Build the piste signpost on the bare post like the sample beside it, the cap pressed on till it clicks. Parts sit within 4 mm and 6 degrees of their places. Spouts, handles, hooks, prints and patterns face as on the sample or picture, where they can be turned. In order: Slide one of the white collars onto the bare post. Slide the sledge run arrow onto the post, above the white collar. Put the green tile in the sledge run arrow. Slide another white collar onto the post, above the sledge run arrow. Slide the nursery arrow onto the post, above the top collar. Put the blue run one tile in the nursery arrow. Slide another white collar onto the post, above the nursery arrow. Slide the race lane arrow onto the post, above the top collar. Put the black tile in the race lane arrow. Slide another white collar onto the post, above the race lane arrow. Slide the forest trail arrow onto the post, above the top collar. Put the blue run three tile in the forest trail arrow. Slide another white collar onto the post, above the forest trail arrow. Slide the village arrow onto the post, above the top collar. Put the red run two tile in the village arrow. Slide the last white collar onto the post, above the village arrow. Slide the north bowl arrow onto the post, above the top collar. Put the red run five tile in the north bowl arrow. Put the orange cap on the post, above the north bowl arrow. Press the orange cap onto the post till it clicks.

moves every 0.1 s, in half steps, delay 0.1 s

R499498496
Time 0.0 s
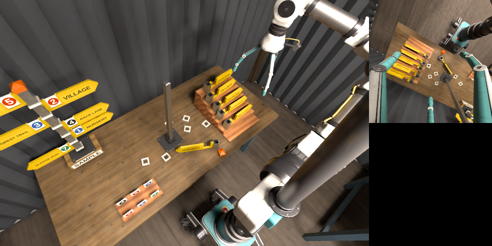C557 R578642402500600500419500441175t500404700i583548700m417548700e654591360

R499500496t500506500i495497500m505497500
R499502496t500512500i490494500m510494500
Rt500512500i490494500m510494500
R501502498t500511500i491495500m509495500
Rt500511500i490495500m510495500
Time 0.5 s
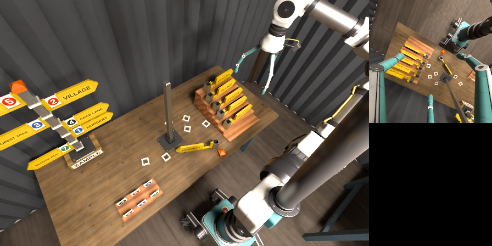C557 R578642401500600500419500441155t500416700i573542700m427542700e654591361

Rt500511500i490495500m510495500
Rt500511500i491495500m509495500
Rt500511500i491494500m509494500
Rt500511500i491494500m509494500
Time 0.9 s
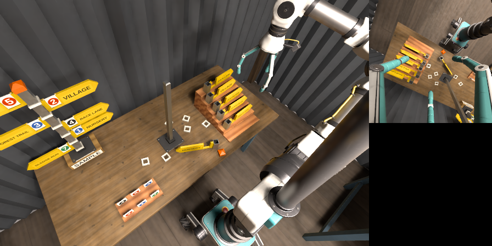C557 R578643402500600500419500441127t500431700i561536700m439536700e655591361

Rt500511500i490494500m510494500
R499496496t500511500i490494500m510494500
R498494493t500511500i490494500m510494500
Rt500511500i490494500m510494500
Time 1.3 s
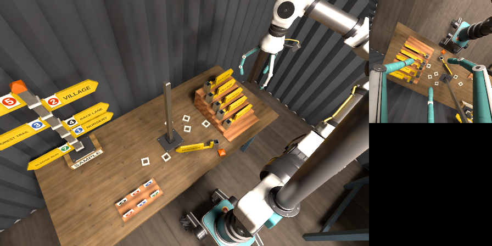C557 R578642402500600500419500441098t500445700i549528700m451528700e654591361

Rt500512500i490494500m510494500
Rt500512500i490494500m510494500
Rt500501500i499500500m501500500
Rt500509498i488494498m512494498
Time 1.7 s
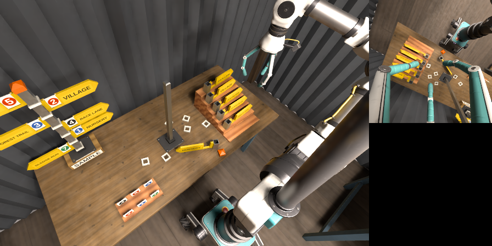C557 R578642401500600500419500441069t500460700i536521700m464521700e654591360

Rt500503500i498499500m502499500
Rt500505500i496497500m504497500
R499498496t500507499i491495499m509495499
R499500496t500501500i499499500m501499500
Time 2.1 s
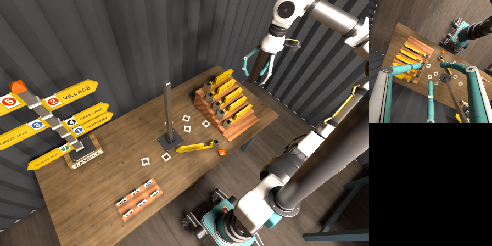C557 R578642401500600500419500441060t500464699i532518699m468518699e654591360

Rt500498500e505496504
Ri505503501m495503501e507488504
Re509480505
Re511474505
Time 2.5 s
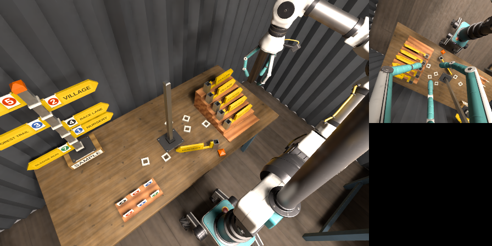C557 R578642401500600500419500441058t500464699i531518699m469518699e655589360

R499500498e510470507
Re511464505
R499500498e510462507
Re512460508
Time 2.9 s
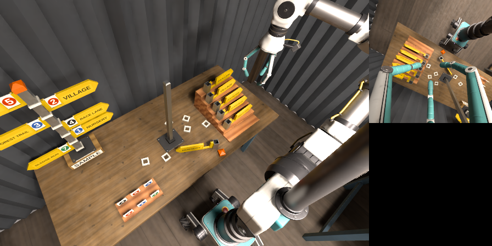C557 R578642401500600500419500441059t500464699i531518700m469518700e656583360

Re512458508
Re512458508
Re510458507
R499498496e510462509
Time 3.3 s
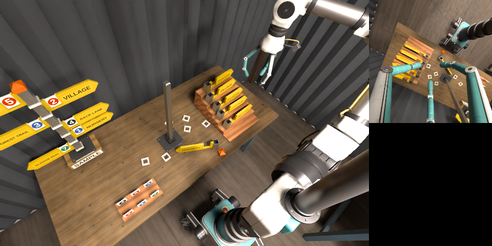C557 R578642401500600500419500441059t500464699i531518700m469518700e657576361

Re510464509
R499496496e510470509
Re509474507
Re507480506
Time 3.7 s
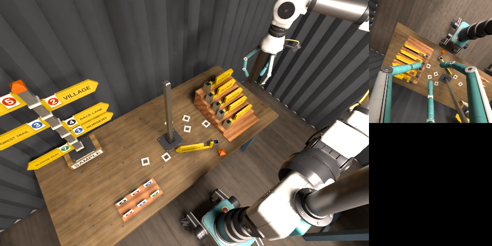C557 R578642401500600500419500441059t500464699i531518700m469518700e658570362

hold
hold
hold
hold
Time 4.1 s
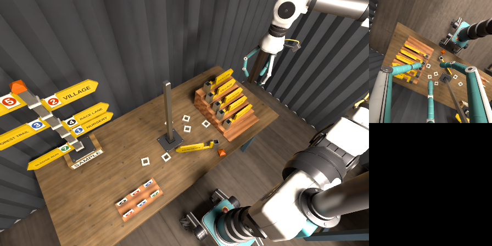C557 R578642401500600500419500441059t500464699i531518700m469518700e658568362

hold
R497496495
R494498492499498504500e510504503
R487502486495496509500e512506503
R481506480492492514500e518510503
R474508476488490520500e520516503
